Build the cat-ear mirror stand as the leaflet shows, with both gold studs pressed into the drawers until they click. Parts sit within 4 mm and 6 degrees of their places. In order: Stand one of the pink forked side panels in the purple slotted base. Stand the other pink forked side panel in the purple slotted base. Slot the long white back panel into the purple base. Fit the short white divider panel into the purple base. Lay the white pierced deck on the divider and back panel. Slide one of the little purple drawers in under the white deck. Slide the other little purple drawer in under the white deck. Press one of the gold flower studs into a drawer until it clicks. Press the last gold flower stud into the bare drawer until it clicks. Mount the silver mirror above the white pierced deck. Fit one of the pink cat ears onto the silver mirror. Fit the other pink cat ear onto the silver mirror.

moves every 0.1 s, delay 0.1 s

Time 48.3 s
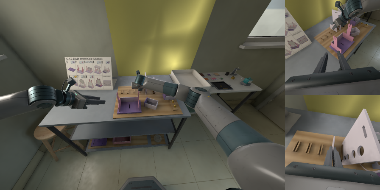C542 R495641425496576565600500506004e572589339 L437610357542568560582500443040e339562268 E497542

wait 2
R501487499
R500473498
R499456494
R496446486
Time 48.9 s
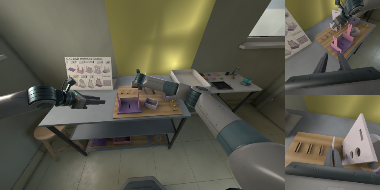C542 R494635425496576565600500506004e572586340 L437610357542568560582500443040e339562268 E497542

R492447472
R488455457e501479505
R484468445e499487503
R481481437e495494502 L501499499
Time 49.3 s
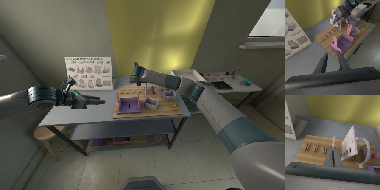C542 R491620414496575566600500506004e574579342 L437610357542568560582499443040e339562268 E497542

R480490433
R479495431
R479497431e484493503
R478498431499500500500e481482505
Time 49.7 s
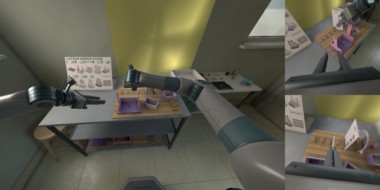C542 R484617393496575566600500506004e571579342 L437610357542568560582499443040e339562268 E497542

R479503433e478468507
R480513438e476472506
R484528455
R489541474
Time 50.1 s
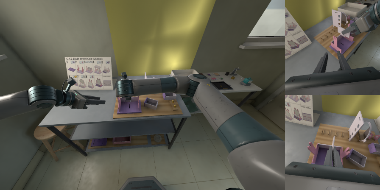C542 R477620375496575566600500507004e564571344 L437610357542568560582500443040e339562269 E497542

R494544492
R497539502
R499529504
R500518504
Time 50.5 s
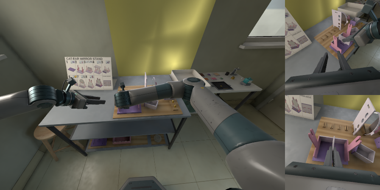C542 R475633374496576565600500506004e562578343 L437610357542568560582500443040e339562268 E497542

hold
R501504501
hold
hold
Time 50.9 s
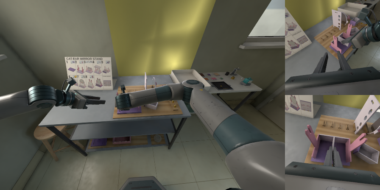C542 R475636374496576565600500506004e562579343 L437610357542568560582500443040e339562268 E497542

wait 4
R501499500
R501499502
R501499504
hold
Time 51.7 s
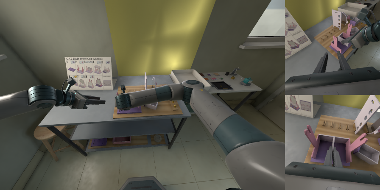C542 R475636375496576565600500506004e562579343 L437610357542568560582500443040e339562268 E497542

R501500502
R501502500
R501504499
R501505499
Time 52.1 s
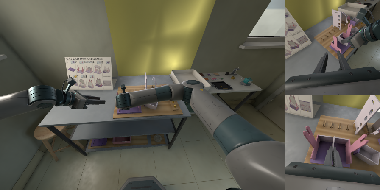C542 R476636376496576565600500506004e562579343 L437610357542568560582500443040e339562268 E497542

R501505499
R501505499
R501505499
R501505499
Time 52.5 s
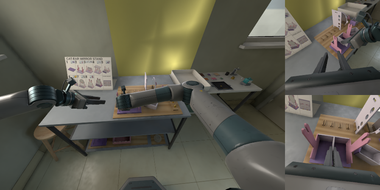C542 R476639376496576565600500506004e562581342 L437610357542568560582500443040e339562268 E497542

R501505499
hold
hold
hold
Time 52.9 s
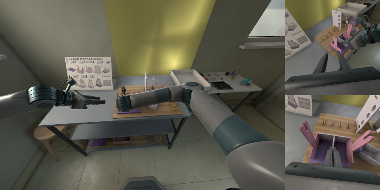C542 R476640376496576565600500506004e563582342 L437610357542568560582500443040e339562268 E497542

R500499499500499500520
hold
hold
R501499499
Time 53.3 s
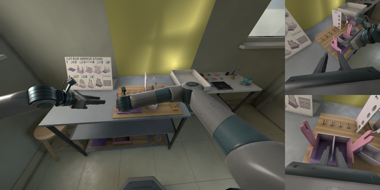C542 R475640376495576565600500507024e563582342 L437610357542568560582500443040e339562268 E497542

hold
hold
hold
hold
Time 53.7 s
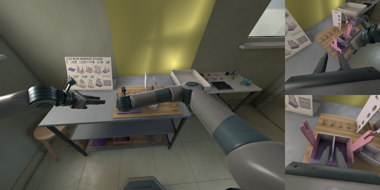C542 R475640376495576565600500507024e563582342 L437610357542568560582500443040e339562268 E497542

hold
hold
hold
hold
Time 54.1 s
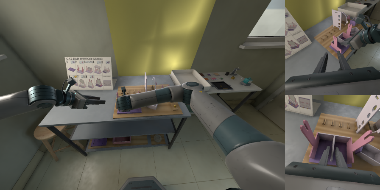C542 R475640375495576565600500507024e563582342 L437610357542568560582500443040e339562268 E497542

hold
hold
hold
hold
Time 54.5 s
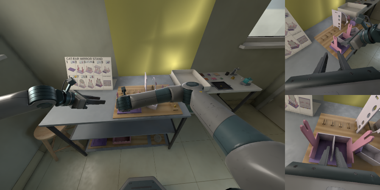C542 R475640375495576565600500507024e563582342 L437610357542568560582500443040e339562268 E497542

R502489491e500492502
R502478482 L503499500
R503464469e496471506 L512497504501497500500
R506456462500499500516e496453508 L524494510502494500500
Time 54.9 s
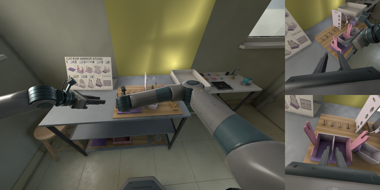C542 R476635371495576565600500507024e562578343 L438609358542568560582500443040e339562269 E497542

R518454466501495501500e516449507 L540491517503490499500
R534460475502489501500e542458502 L552489523504487499500
R550470490503482502500e578470494 L560487527505485499500
R560480501504477502500e602478484 L564486529506483499500
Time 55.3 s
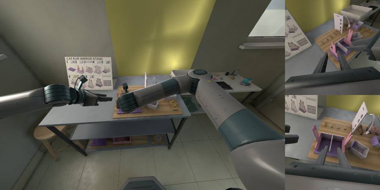C542 R484622363488574566599501517040e573565344 L452607364535566567588501453040e350566289 E497542

R565485509504474503500e618485470 L565486529506483498500
R566488510505473503500e624489457 L564485528507483498500
R567488510505472503500e622487444 L564485528507483498500
R567489509505472503500e616487433 L564486527506483498500e589507567
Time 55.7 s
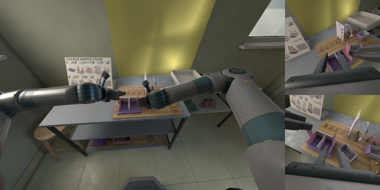C542 R503619366467570563590502544040e608560333 L471604373523561576595501470040e371570314 E497542

R567488510505472503500 L564485528506483499500
R566487510505472504500e590480422 L563484527506483499500
R561489509505475504500 L558488524506484499500
R554489508505477504500 L551489522505486499500
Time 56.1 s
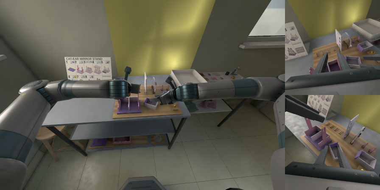C542 R524616369448567553573502569040e638554309 L490599382509556582599501488040e400570331 E497542

R547489507504480503500 L545493523505487499486
R539490506504483503500 L541500528505488499500
R533490506504486502500e516477474 L538509534504489499500
R525492505503490502500e508484484 L529521540503492499500
